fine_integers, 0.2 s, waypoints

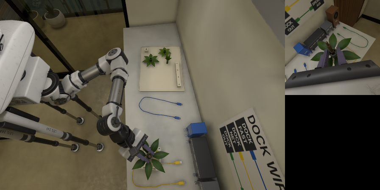R 697 -324 282, 57 -45 -69, -62 -79 0, 26. Base. Camera 704 -344 906, -3 43 -90, 100 -4 -5
69700,-32382,28221,25243,-8695,10887,2575,0,0,0

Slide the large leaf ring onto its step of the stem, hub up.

69830,-32438,27722,25242,-8695,10888,52,-11,-3,-1
